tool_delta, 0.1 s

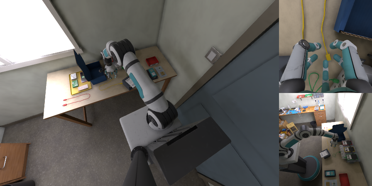R -285 793 623, -3 99 -10, 27 11 96, 50, tips 0 -33 146, 31 -11 146, 20 27 146, -19 27 146, -31 -10 147. Base. Camera 1692, 0 89 46, 100 0 0

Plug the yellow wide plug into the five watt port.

R504506502500502522499t500499500i500500500m499500500r500500500l500500500 B500500500
